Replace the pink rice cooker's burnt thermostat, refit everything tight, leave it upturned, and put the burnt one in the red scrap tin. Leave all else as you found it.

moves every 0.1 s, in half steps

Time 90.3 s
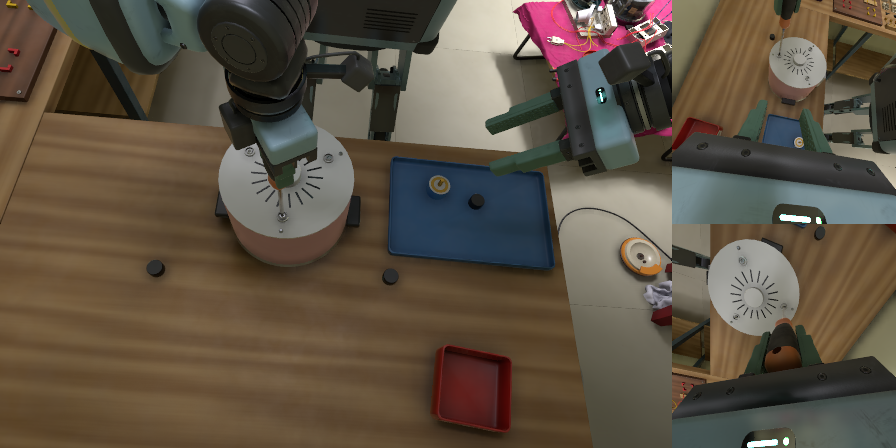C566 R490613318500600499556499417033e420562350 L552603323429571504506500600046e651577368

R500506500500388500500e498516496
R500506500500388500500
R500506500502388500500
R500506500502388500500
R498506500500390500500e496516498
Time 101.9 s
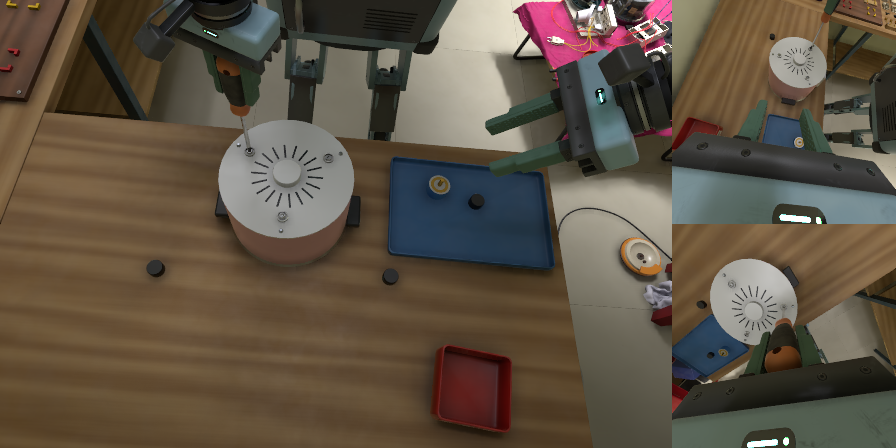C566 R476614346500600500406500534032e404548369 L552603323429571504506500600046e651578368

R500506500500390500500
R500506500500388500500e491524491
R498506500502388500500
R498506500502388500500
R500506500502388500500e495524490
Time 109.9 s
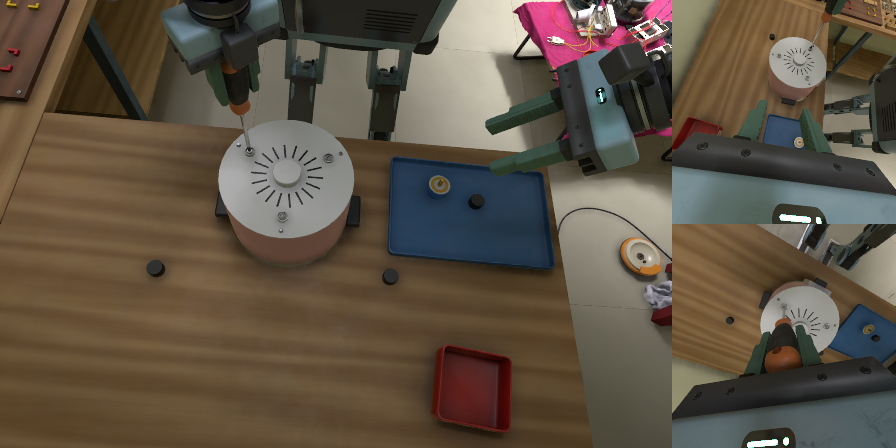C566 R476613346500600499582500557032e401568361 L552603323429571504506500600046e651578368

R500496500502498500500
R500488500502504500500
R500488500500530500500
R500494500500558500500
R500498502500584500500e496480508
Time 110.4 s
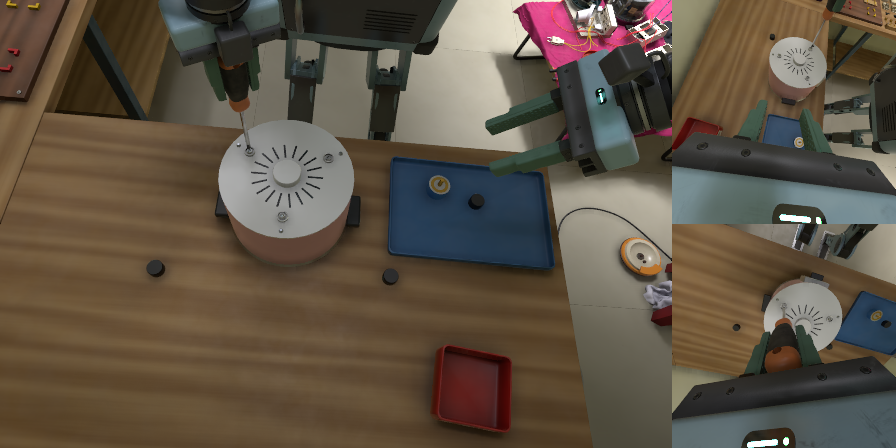C566 R476612346500600500593500537032e402567361 L552603323429571504506500600046e651578368

R500500500500602500500
R500500500500606500500
R500500500500608500500e498482508
R498500500500608500500
R500498500500608500500e503474510
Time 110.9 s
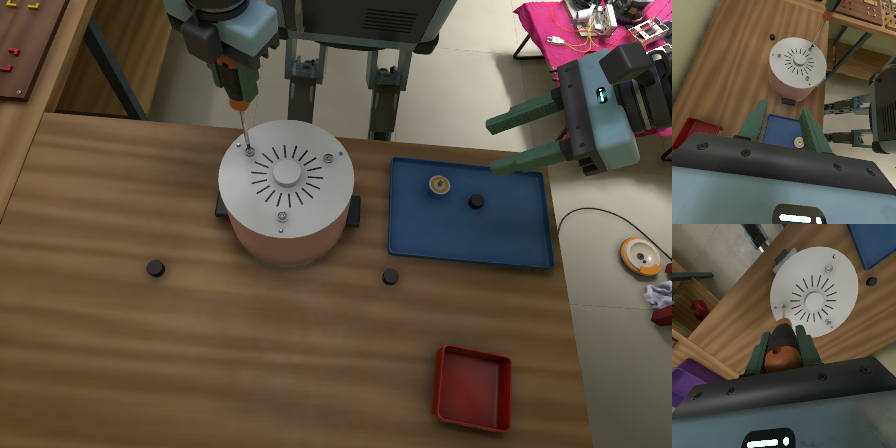C566 R476612346500600500581500441032e401562364 L552603323429571504506500600046e651577368

R500500500500608500500
R500498500500610500500
R500498500500610500500e504478508
R500500500500608500500
R500500500500608500500
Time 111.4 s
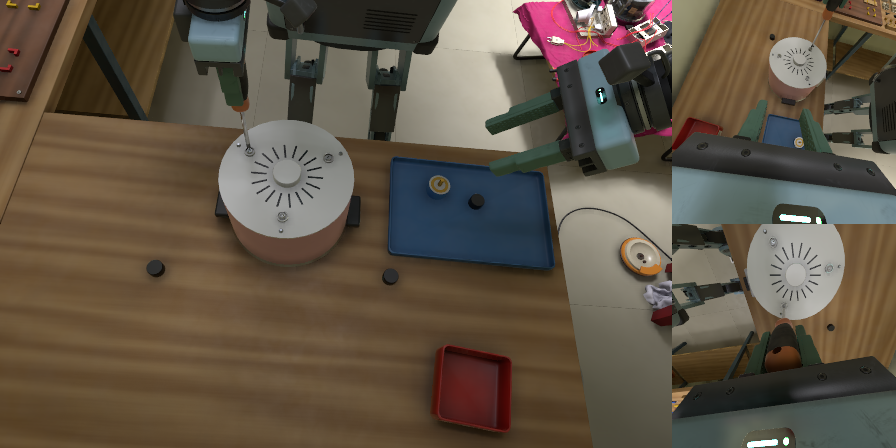C566 R476611346500600500490500400032e402556366 L552603323429571504506500600046e651578368

R500502500500610500500e501478510
R500500500500610500500
R500498500500610500500
R500500500500610500500e505474512
R500500500500610500500
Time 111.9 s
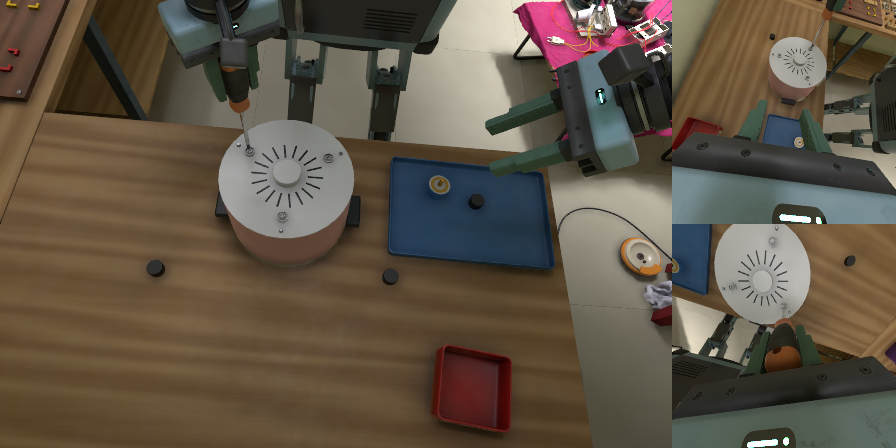C566 R476612346500600500409500458032e403550369 L552603323429571504506500600046e651578368

R500498500500608500500
R500498500500610500500e509474511
R500500500500610502500
R500500500500606500500
R500500500500592500500e500496502
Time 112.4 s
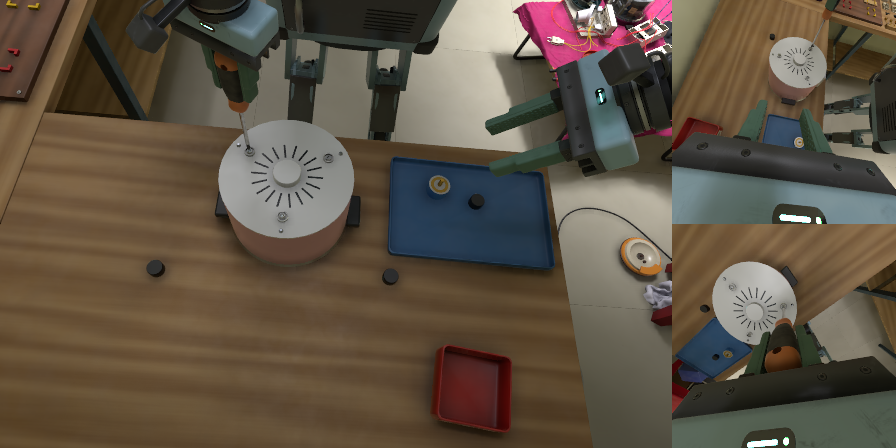C566 R476612346500600500418500557032e405543371 L552603323429571504506500600046e651578368

R500500500500574500500
R500510500500542500500
R500516500500508500500
R500512500500472500500
R500506500500440500500
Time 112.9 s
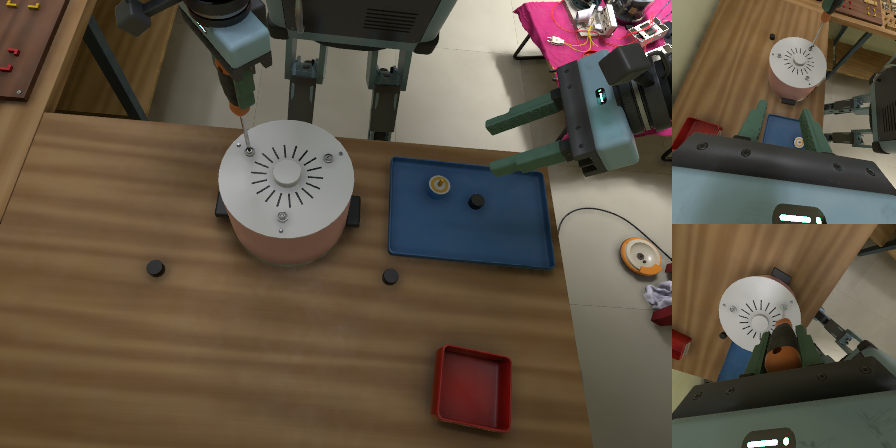C566 R476613346500600499435500576032e405544371 L552603323429571504506500600046e651577368

R500506500502414500500
R500506500502398500500
R498506500502392500500e493524490
R498506500500390498500
R500506502500388500500
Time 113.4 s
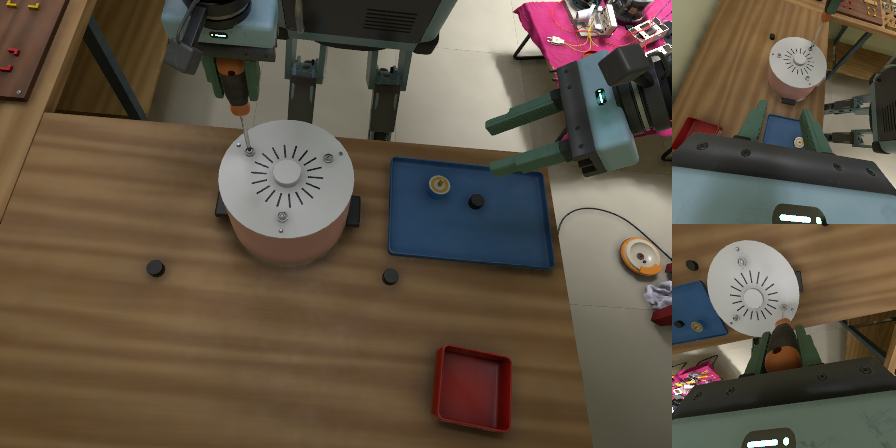C566 R476613346500600499400500494032e403551368 L552603323429571504506500600046e651578368

R500506500500386500500e497522490
R500506500502390500500
R498506500502390500500
R498506500502388500500e496522492
R498506500502388500500
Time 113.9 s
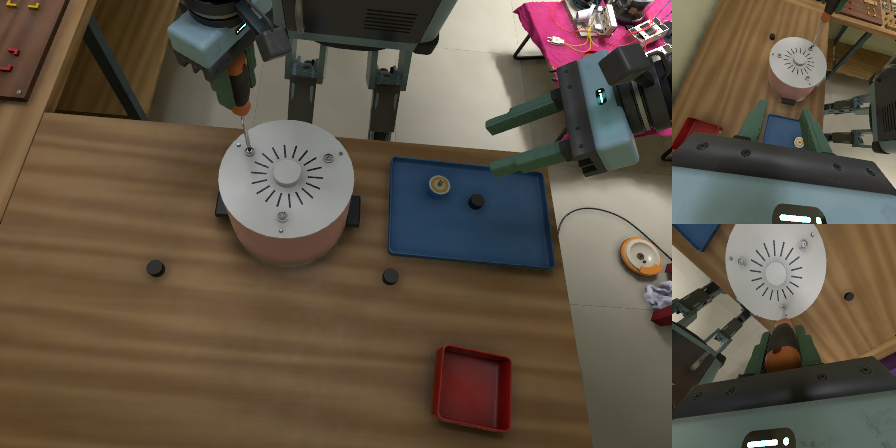C566 R476613346500600499456500410032e402556366 L552603323429571504506500600046e651578368

R500506502500388500500
R498506502500388500500e500522492
R498506500502388500500
R498506500502390500500
R500506500502392500500e500512494
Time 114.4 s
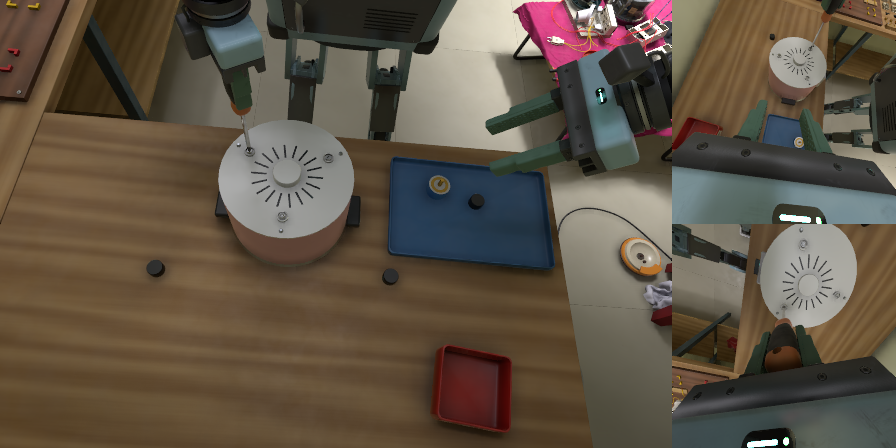C566 R476613346500600499555499416032e401562364 L552603323429571504506500600046e651578368

R500506500500392500500e502502498
R500506502500390500500
R500506500500390500500
R500506500500390500500e500518494
R500506500500392500500
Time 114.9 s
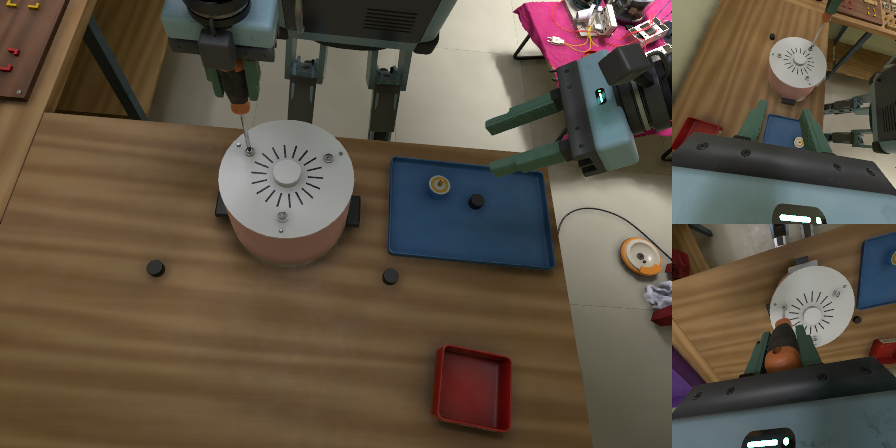C566 R476613346500600500600500503032e401565362 L552603323429571504506500600046e651577368

R500506500500404500500
R500506500500420500500e500514496
R500506500500452500500
R500506500500482500500
hold
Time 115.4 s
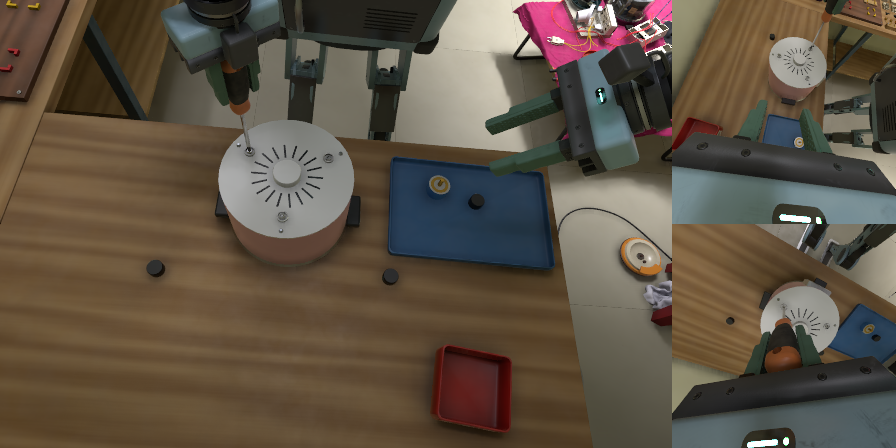C566 R476613346500600499582500557032e402568362 L552603323429571504506500600046e651577368

hold
R498496500
R498488500502504500500
R500488500500528500500
R502494500500558500500
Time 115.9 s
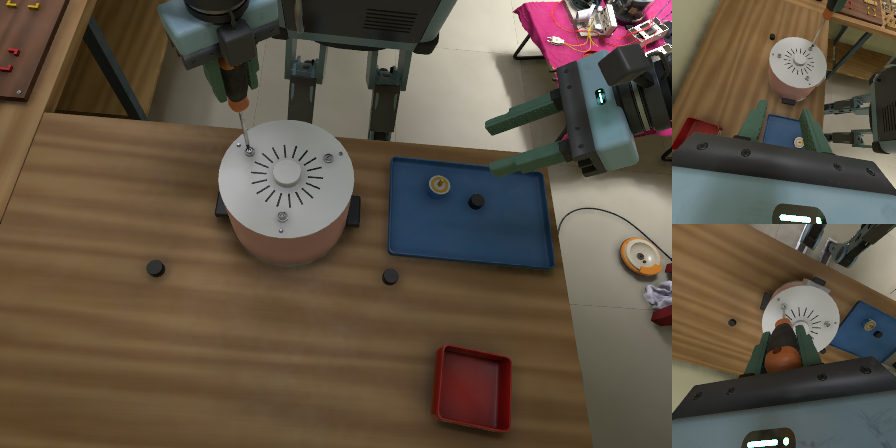C566 R476612346500600500587500549032e402567362 L552603323429571504506500600046e651577368

R500498500500584500500e500482506
R500500500500602500500
R500500500500608500500e498480506
R500500500500608500500
R500498500500608500500e501476510
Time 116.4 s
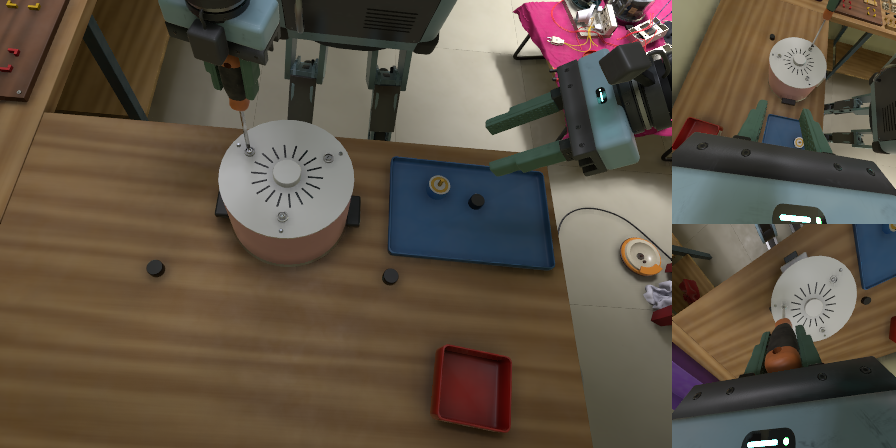C566 R476611346500600500591500459032e402562363 L552603323429571504506500600046e651577368

R500500500500610500500
R500498500500610500500
R500498500500608500500e501476510
R500500500500608500500
R500500500500608500500
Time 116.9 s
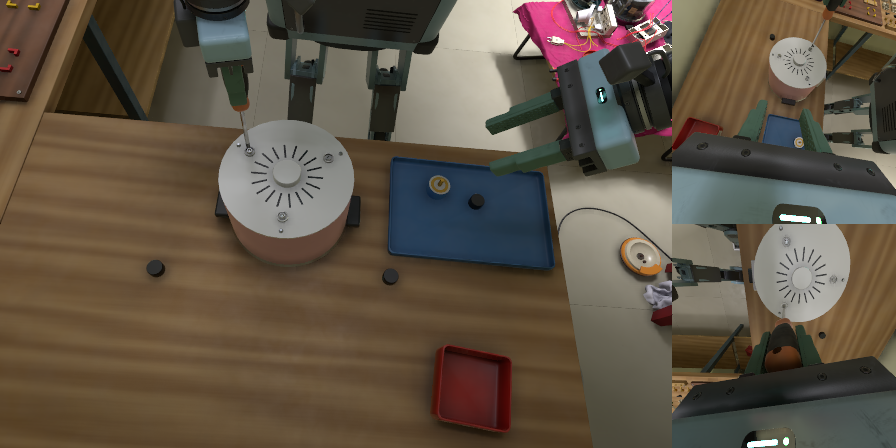C566 R476611346500600500511500401032e402556366 L552603323429571504506500600046e651577368

R500502500500608500500e502482508
R500500500500610500500
R500498500500610500500e505474512
R500498500500610500500
R500500500500610500500
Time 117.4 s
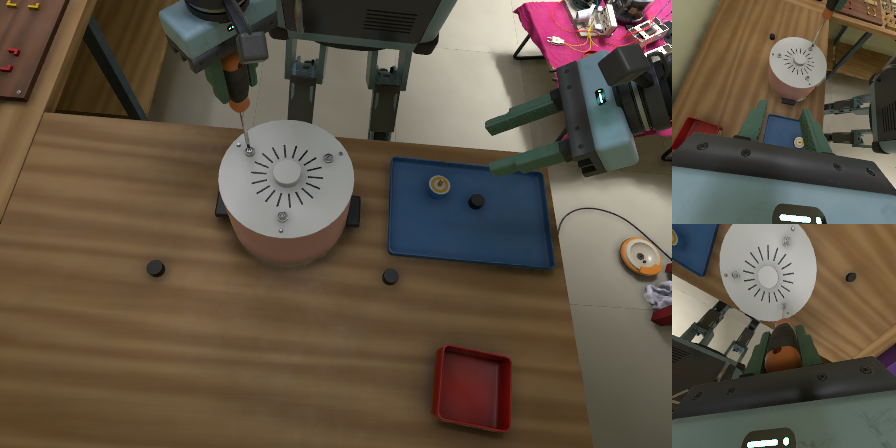C566 R476611346500600500420500440032e403550368 L552603323429571504506500600046e651578368

R500500500500608500500e509476509
R500500500500608500500
R500498500500608500500e509474511
R500500500500610500500
R500500500500608502500
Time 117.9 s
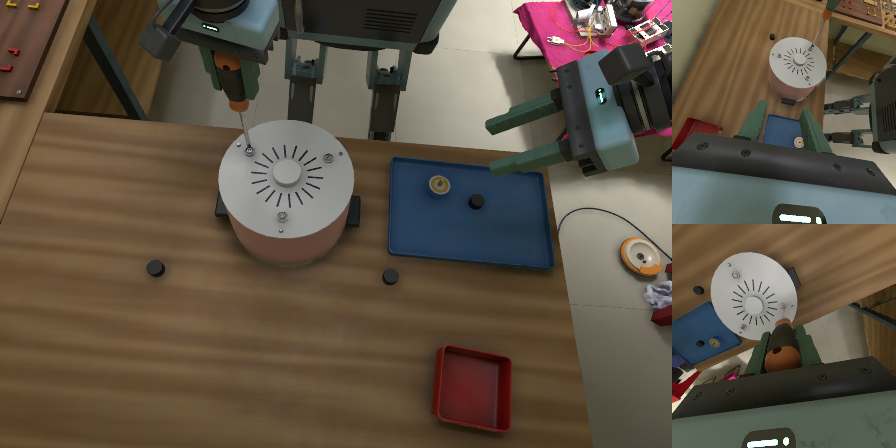C566 R476611346500600499408501539032e405543371 L552603323429571504506500600046e651578368

R500500500500592500500e504494502
R500500500500572500500e496510496
R498510500502542500500e495520490
R500518500500510500500e495524486
R500512500500472500500e495520488
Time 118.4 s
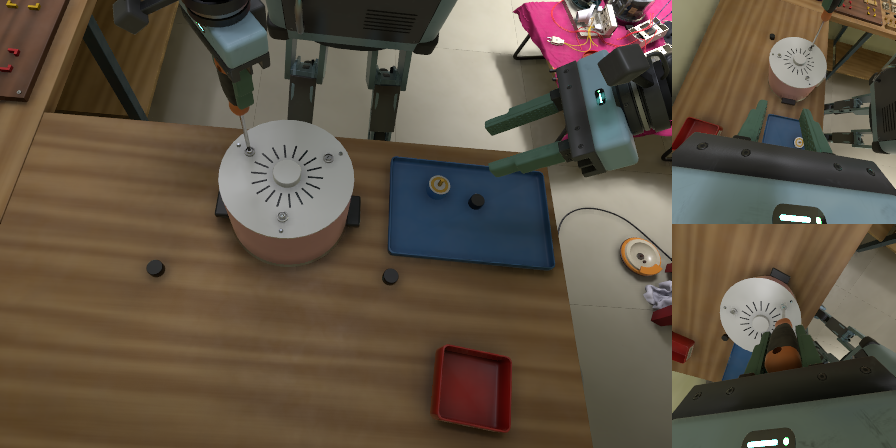C566 R476613346500600500441500581033e404546370 L552603323429571504506500600046e651578368

R500506500500440500500e496516492
R500506500502414500500
R500506500502396500500
R500506500502390500500e493526488
R498506502502388498500
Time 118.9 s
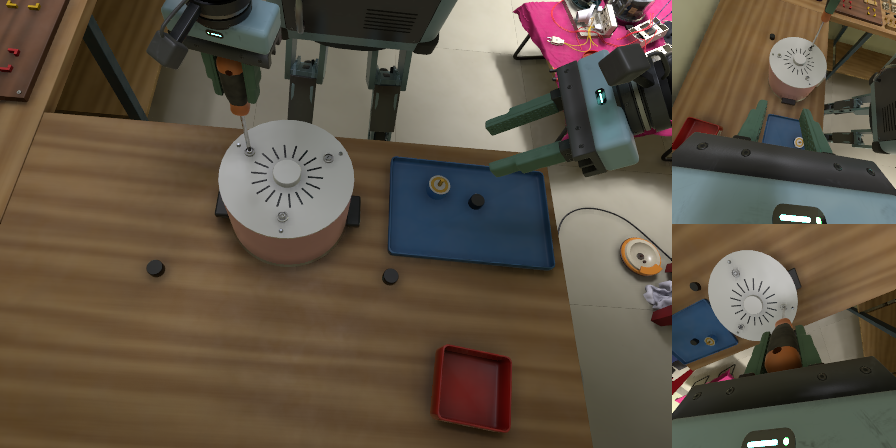C566 R476613346500600500401500515032e403551367 L552603323429571504506500600046e651578368

R498506502500388498500e492524494
R500506502500388500500
R500506500502388500500
R500506500502388500500e498520492
R498506500502388500500
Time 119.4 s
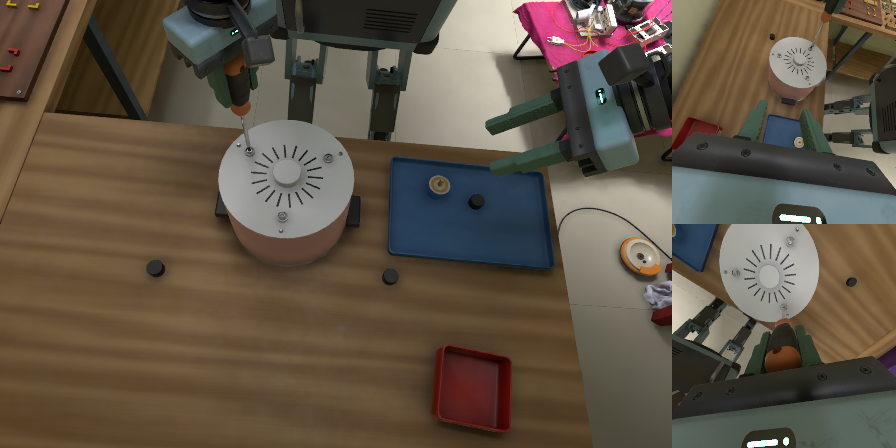C566 R476613346500600499438499421032e402557365 L552603323429571504506500600046e651578368

R500506502502390500500
R500506500502390500500
R498506500502388500500e502520492
R498506502500390500500e502512496
R498506502500392500500e500508498
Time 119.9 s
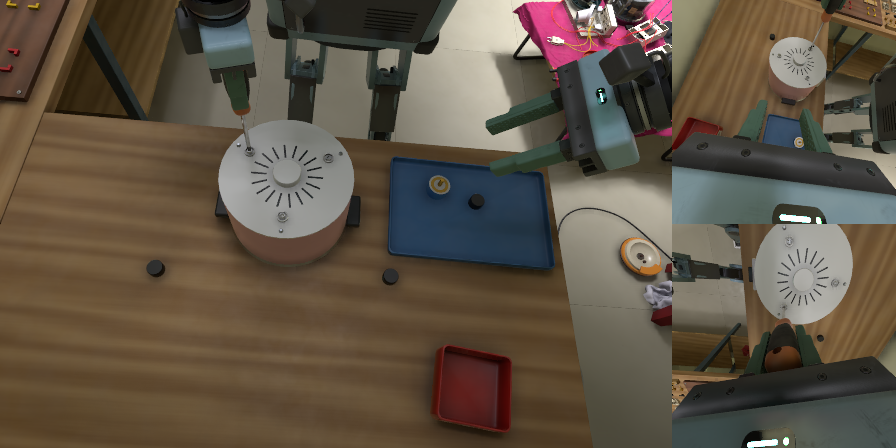C566 R476613346500600499535499407032e401562364 L552603323429571504506500600046e651577368

R500506500500392502500
R500506500502390502500e502514492
R498506500502390500500
R498506500500388500500
R500506500500388500500e502516494
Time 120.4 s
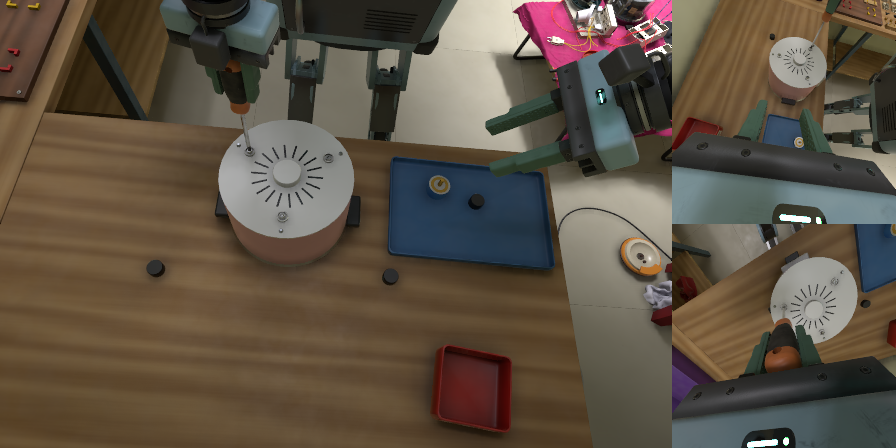C566 R476613346500600500598499482032e401566362 L552603323429571504506500600046e651578368

R500506500500390500500
R500506500500402500500
R500506500500422500500
R500506500500454500500
R500506500500482500500
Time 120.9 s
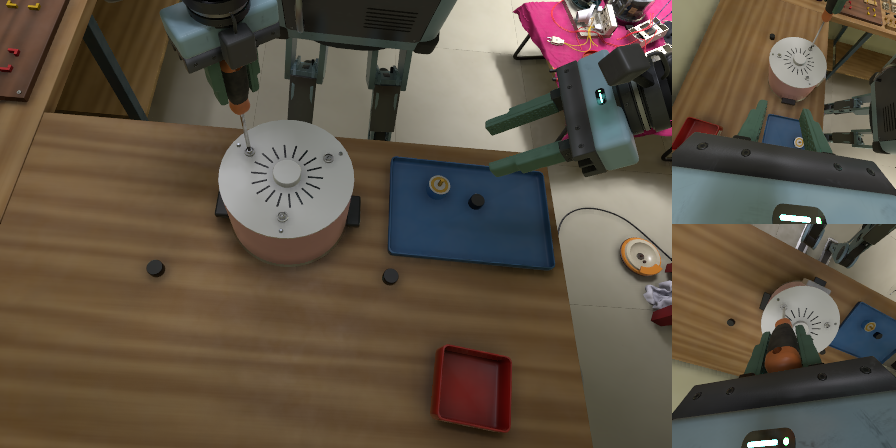C566 R476613346500600500583500556032e401570361 L552603323429571504506500600046e651577368

hold
hold
R500496500
R500488500500504500500
R500488500500528500500e500482504
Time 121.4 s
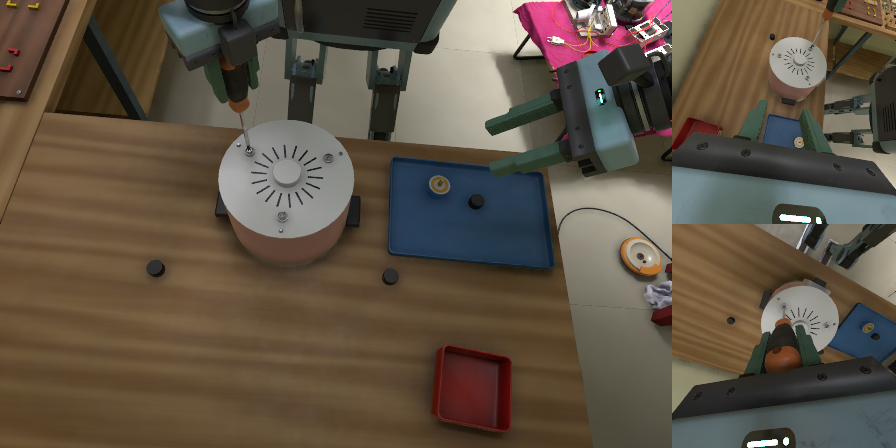C566 R476612346500600499584500554032e402569361 L552603323429571504506500600046e651577368

R500494500502558500500e498480506
R500498500502586500500
R500498500500602500500
R500500500500608500500e500478508
R500500500500608500500
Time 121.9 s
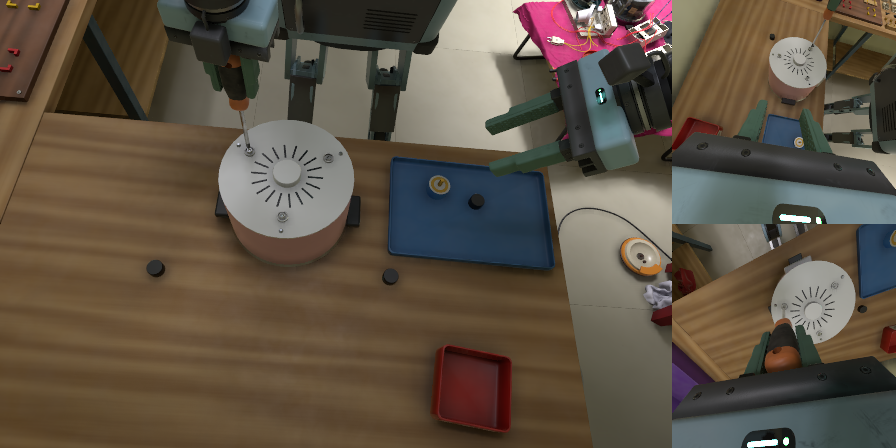C566 R476611346500600500595500469032e401564363 L552603323429571504506500600046e651578368

R500500500500608500500
R500500500500608500500e500480508
R500500500500608500500
R500500500500608500500
R500500500500608500500e502480508
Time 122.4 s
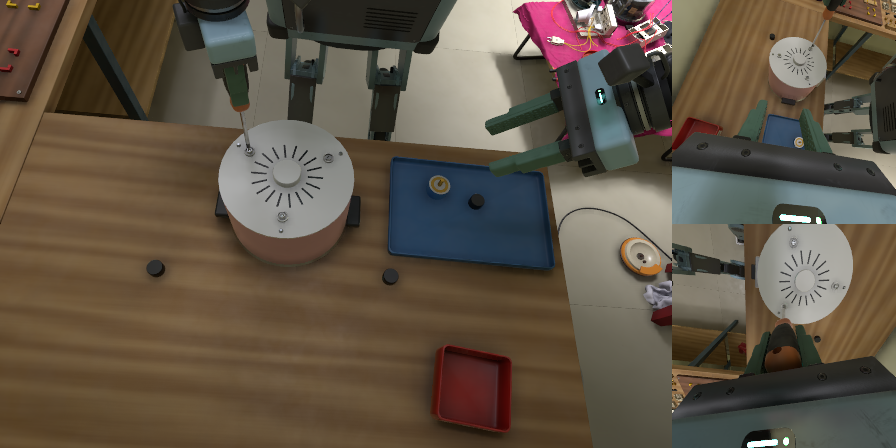C566 R476612346500600500522500402032e401559365 L552603323429571504506500600046e651577368

R500498500500610500500
R500498500500610500500e506478508
R500498500500610500500
R500500500500610500500e505476510
R500500500500608500500
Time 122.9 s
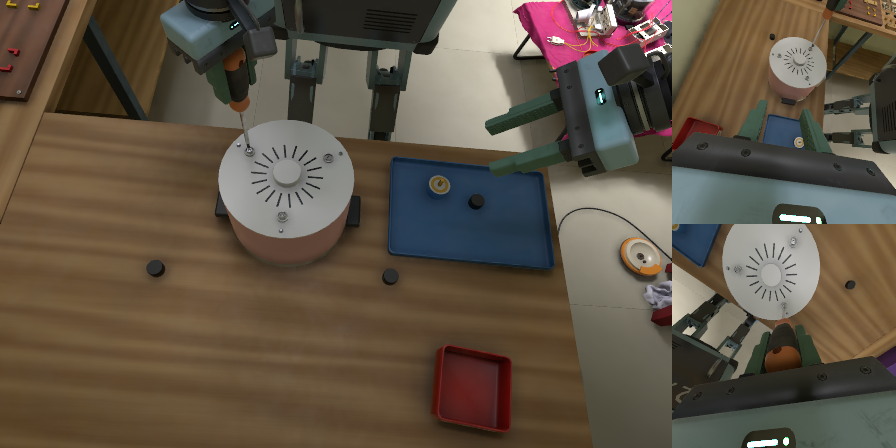C566 R476611346500600500426500432032e402553367 L552603323429571504506500600046e651578368

R500500500500608500500e507476510
R500500500500608500500
R500500500500610500500
R500500500500610500500e509472511
R500500500500610500500
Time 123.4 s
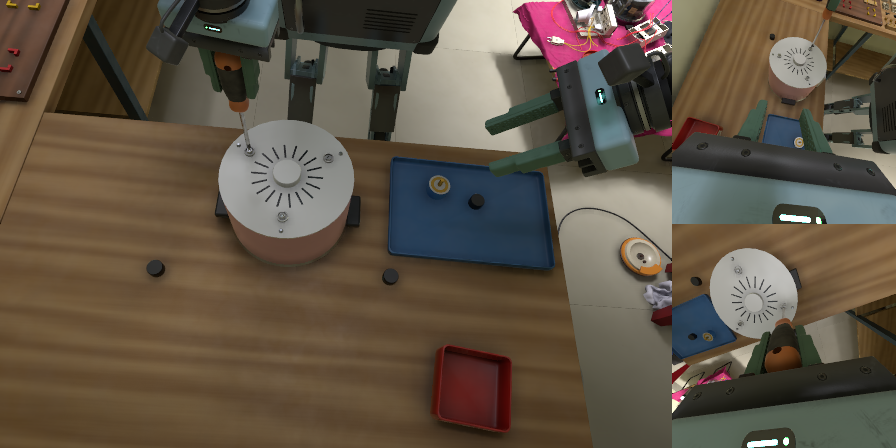C566 R476611346500600499404500529032e404547370 L552603323429571504506500600046e651578368

R500498500500606500500
R500500500502594500500
R500500500500574500500e500504498
R500510500500542500500
R500518500500508500500
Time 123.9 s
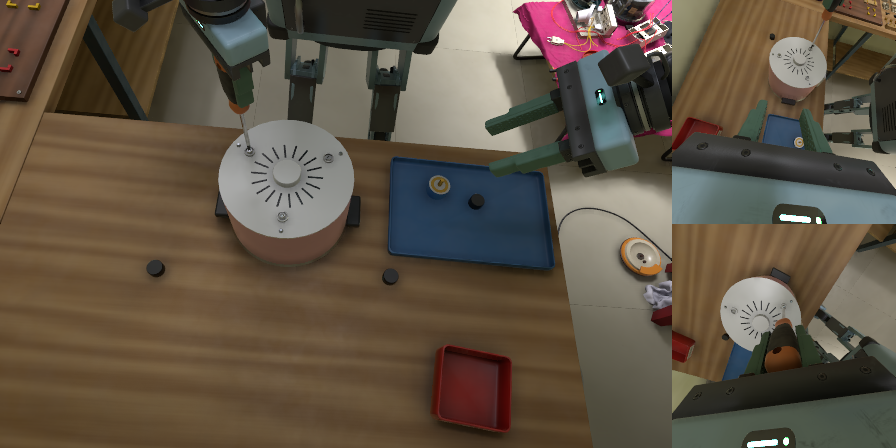C566 R476613346500600500442500581032e404545371 L552603323429571504506500600046e651578368

R500512500500472500500
R500506500500440500500
R500506500500414500500e495520490
R500506500502396500500
R500506500502390500500
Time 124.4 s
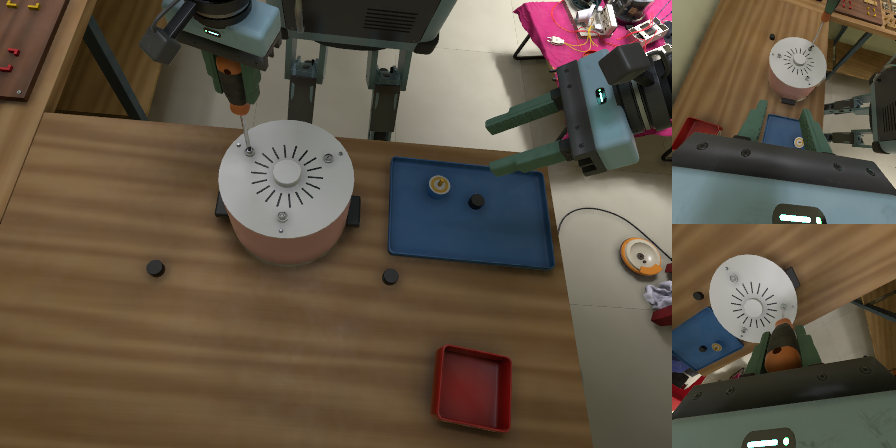C566 R476613346500600500403500524032e403549368 L552603323429571504506500600046e651577368

R498506500502388500500e495524490
R498506500500390498500
R498506502500390500500
R500506500500388500500e495524490
R500506500502388500500
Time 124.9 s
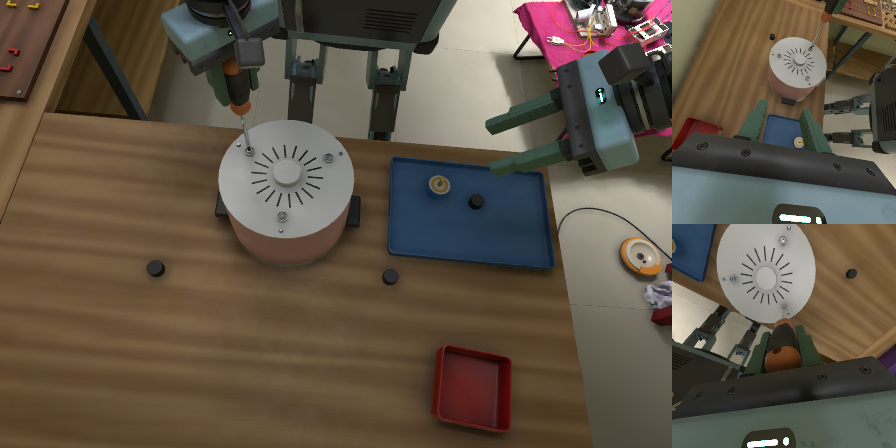C566 R476613346500600499430499429032e402555366 L552603323429571504506500600046e651578368

R500506500502388500500e498520492
R498506500502388500500
R498506500502390500500
R498506502500388500500e498524492
R500506502500390500500
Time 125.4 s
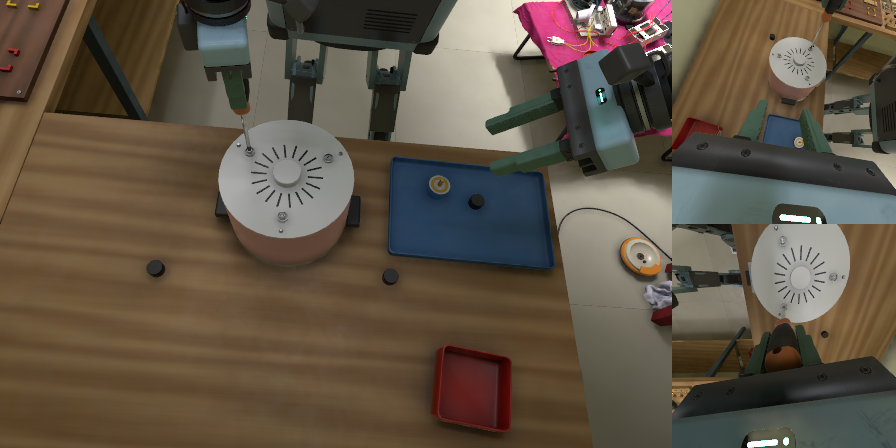C566 R476613346500600499526499404032e401561364 L552603323429571504506500600046e651578368

R500506500502392500500e498512496
R500506500502392500500e500506498
R500506500500390500500
R500506500500388500500e500516494
R498506500502388500500
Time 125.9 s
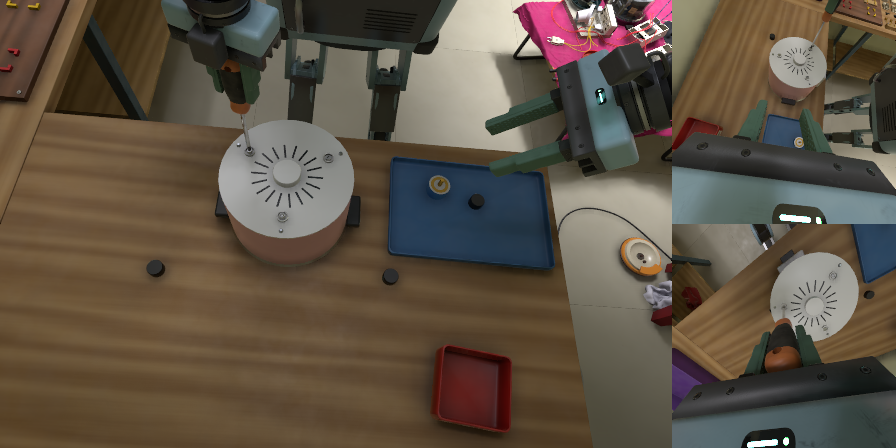C566 R476613346500600499596500472032e401564363 L552603323429571504506500600046e651578368

R500506500500388500500
R500506500500390500500e498520494
R500506500500404500500
R500506500500422500500
R500506500500452500500
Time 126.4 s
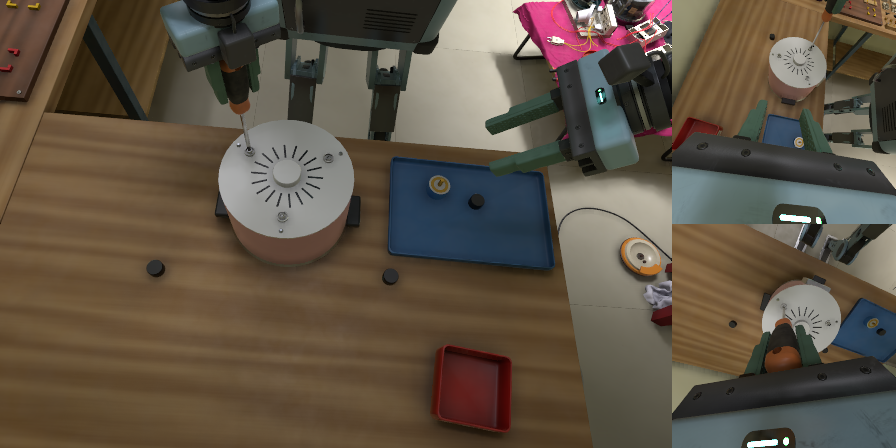C566 R476613346500600499584500554032e401568361 L552603323429571504506500600046e651578368

hold
hold
R500496500500498500500
R500488500502502500500
R500488500502528500500e500484504
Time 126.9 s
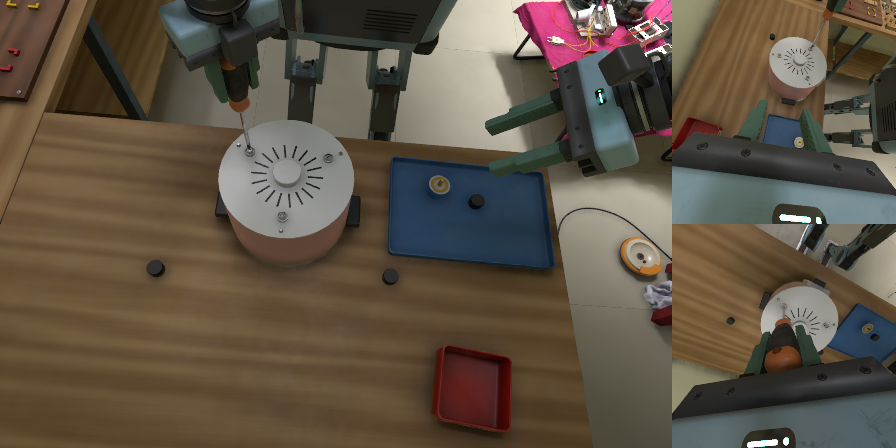C566 R476612346500600500584500554032e402568361 L552603323429571504506500600046e651578368

R500494500500560500500e500482506
R500498500500584500500
R500498500500602500500
R498502500500608500500e498480508
R500500500500608500500
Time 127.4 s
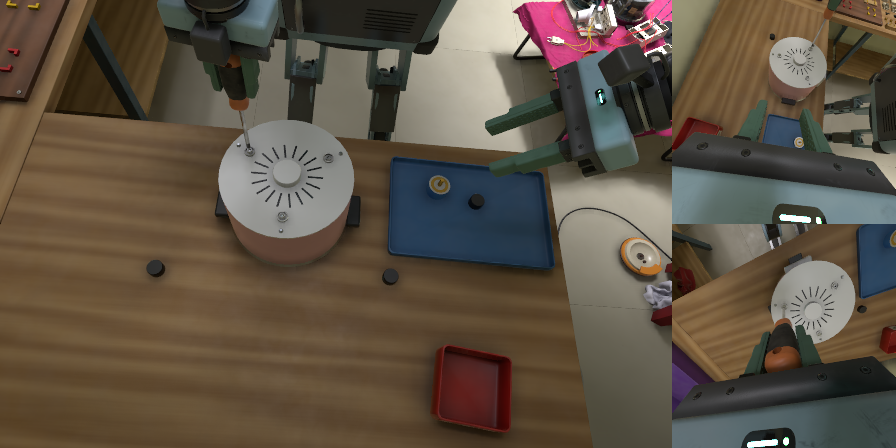C566 R476611346500600500595500469032e401564363 L552603323429571504506500600046e651578368

R500500500500608500500e500480508
R500500500500610500500
R500498500500610500500e501476510
R500500500500610500500
R500500500500608500500
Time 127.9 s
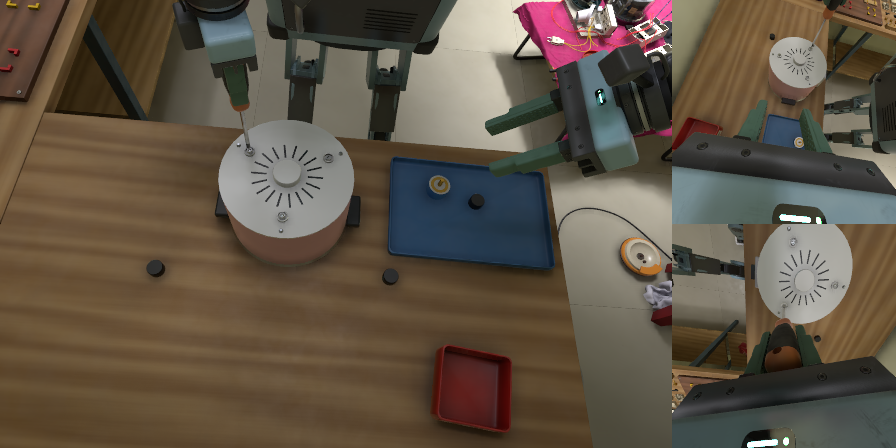C566 R476611346500600500521499402032e401558365 L552603323429571504506500600046e651578368

R500500500500608500500e503476510
R500500500500610500500
R500498500500610500500
R500498500500608500500e503478510
R500500500500608500500
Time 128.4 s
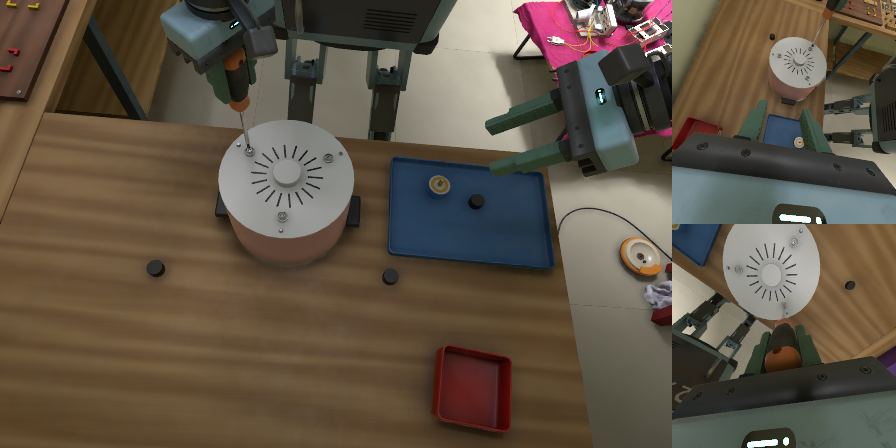C566 R476611346500600499426500432032e402552368 L552603323429571504506500600046e651578368

R500500500500610500500e507476510
R500500500500608500500
R500498500500610500500e509472511
R500500500500610500500
R500500500500610500500
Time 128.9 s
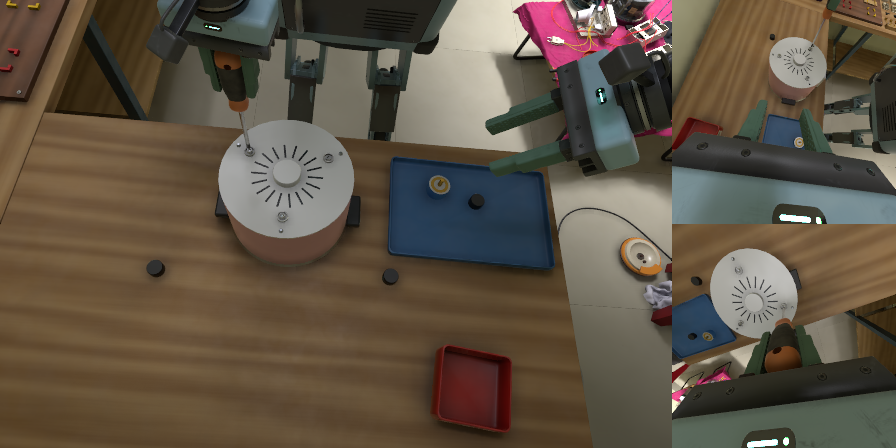C566 R476611346500600499405500530032e404545370 L552603323429571504506500600046e651577368

R500500500502606500500
R500498500500592500500e504492504
R500500500500574500500
R500510500500542500500
R500516500500510500500
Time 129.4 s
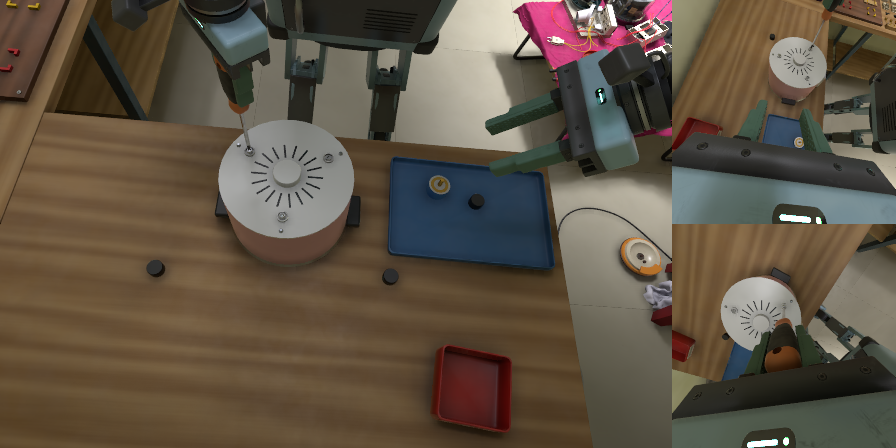C566 R476613346500600500442500581032e405543371 L552603323429571504506500600046e651578368

R500514500500472500500
R500506500500442500500
R500506500500416500500
R500506500502396500500
R498506500502390500500e493526488
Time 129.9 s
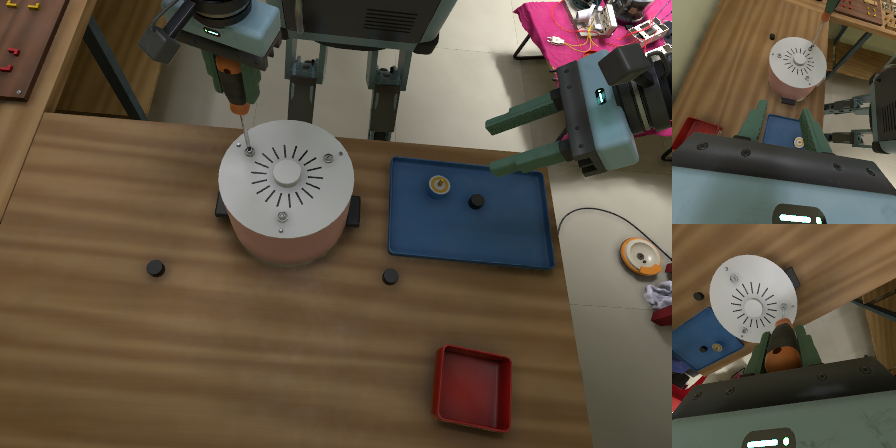C566 R476613346500600500403500525032e404548369 L552603323429571504506500600046e651578368

R498506500500390500500
R500506500500388500500
R500506500502388500500e493524490
R498506500502388500500
R498506500500388500500
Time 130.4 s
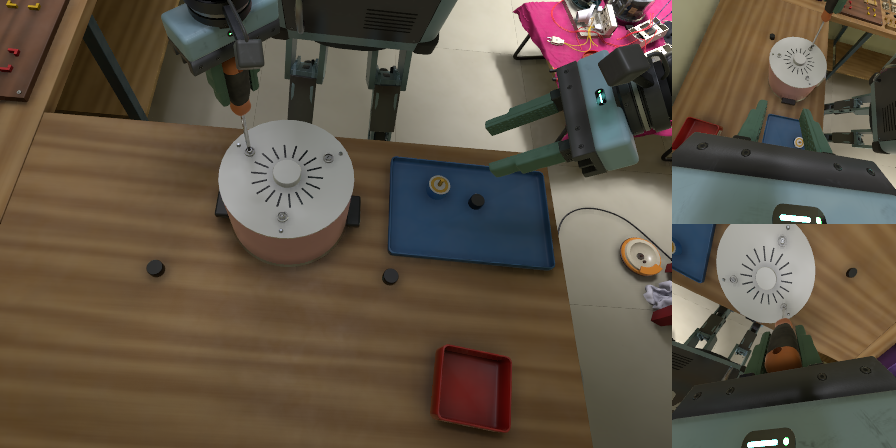C566 R476613346500600499430499429032e402554366 L552603323429571504506500600046e651578368

R498506502500388500500e498522492
R498506500502390500500
R500506500502388500500e498520492
R500506500502388500500
R500506500500388500500
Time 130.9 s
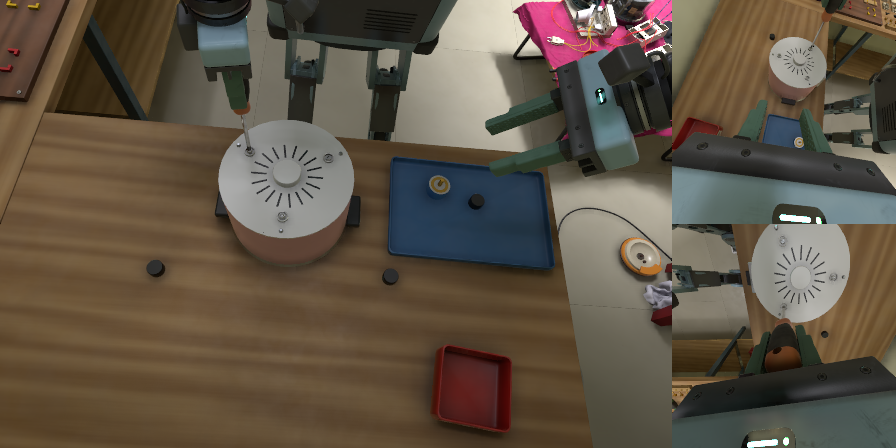C566 R476613346500600499526499403032e402560364 L552603323429571504506500600046e651578368

R498506500500390500500e498520494
R498506500502390500500e498508498
R500506500500392500500
R500506500500392500500e500514494
R500506500500390500500
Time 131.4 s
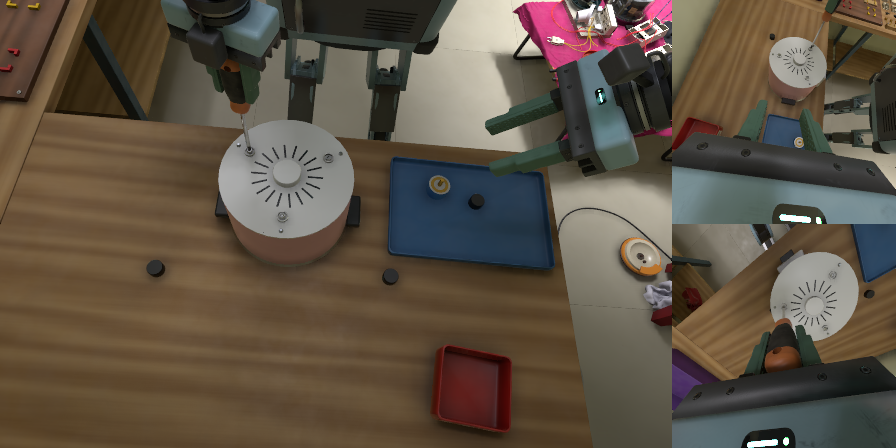C566 R476613346500600499596500472032e401563363 L552603323429571504506500600046e651578368

R500506500500388500500
R500506500500388500500e498520494
R498506500500388500500
R498506500500392500500e498518496
R500506500500404500500
